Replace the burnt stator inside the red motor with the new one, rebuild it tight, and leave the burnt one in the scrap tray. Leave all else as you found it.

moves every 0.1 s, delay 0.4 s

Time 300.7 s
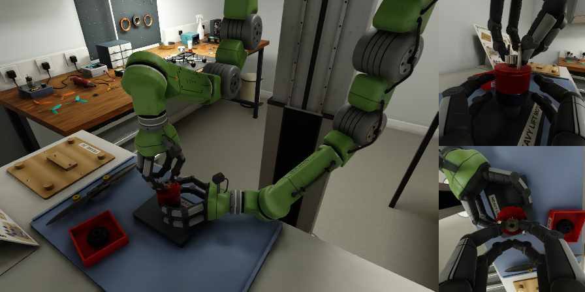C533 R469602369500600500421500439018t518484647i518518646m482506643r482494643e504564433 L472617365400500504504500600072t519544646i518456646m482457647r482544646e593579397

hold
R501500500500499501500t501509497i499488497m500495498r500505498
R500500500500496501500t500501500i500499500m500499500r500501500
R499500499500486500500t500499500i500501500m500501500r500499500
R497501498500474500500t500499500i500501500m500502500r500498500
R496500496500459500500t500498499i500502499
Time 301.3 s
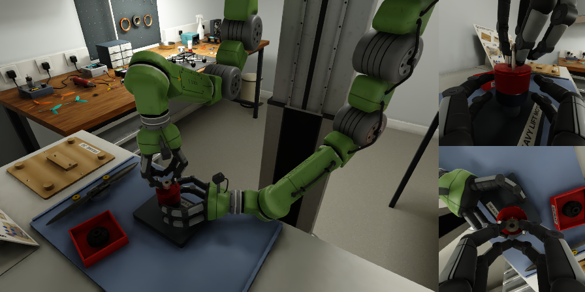C533 R470602370501600500409501459018t518484647i518518646m482506643r482494643e504565434 L472617365400500504504500600072t519544646i518456646m482457647r482544646e593580397

R495499495500448500500t500498500i500502500m500503500r500497500
R496499494500443500500t500497500i500503500m500503500r500497500
R498499493500442500500i500501500
R500499492500441500500i500499500m500504501r500496501
R502499492499442501500t500500499i500499500m500507502r500493502
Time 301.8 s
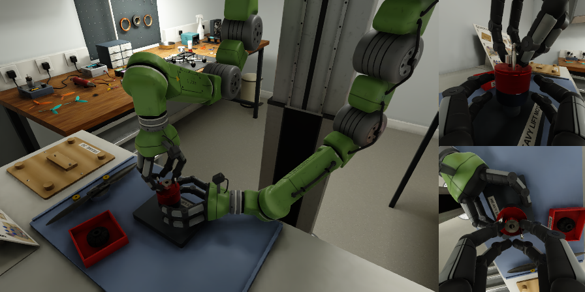C533 R469603368500600500430500428023t518481647i518520647m482508643r482492643e504564433 L472617365400500504504500600072t519544646i518456646m482457647r482544646e593580397

R504499492499442500500t500501500m500508503r500491503
R505499493500442500500m500507502e501488497 Le498500500
R507499494500441500500m500505501r500495501e502488498
R508500496500442500500e503490500 Le498498499
R509499497499442500500t501500500
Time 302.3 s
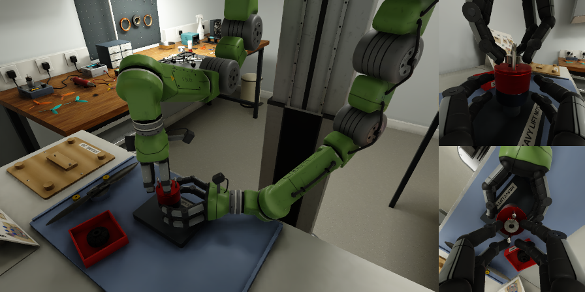C533 R467603364500600500530500405027t518478647i518521647m482513644r482487644e503559430 L472617365400500504504500600072t519544646i518456646m482457647r482544646e593580397

R510500500500442500500
R509500502500442500500
R509499503500441500500
R509499505499441500500
R507499507499442500500t499499499m500501500
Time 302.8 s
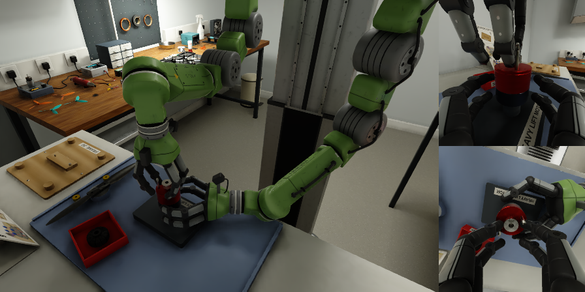C533 R471603361500600500598500482027t518479647i518522647m482520646r482479646e504553429 L472618365400500504504500600072t519544646i518456646m482457647r482544646e593579397

R506499508500442500500
R504500508500442500500
R502500509500441500500e503498507
R501499509500443500500i500497499m500499500r500501500e502502507
R500499507500454500500t500505499i500490497m500491498r500508498e501503505
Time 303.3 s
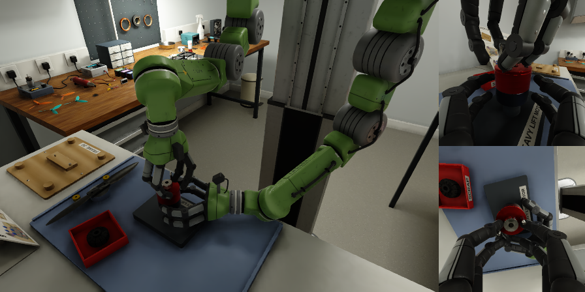C533 R475603362500600500570500572027t519479647i518522647m482521646r482479646e506550433 L472617365400500504504500600072t519544646i518456646m482457647r482544646e593579397

R500499505500466500500t500511497i500482494m500484495r500516495e501503503
R500500503500482500500t500514495i500480492m500481492r500519492
R500499501500494500500t500507498i500486496m500491497r500509497
R501499500i500489497m500500501r500500501
Rt500504499i500492498m500504503r500496503
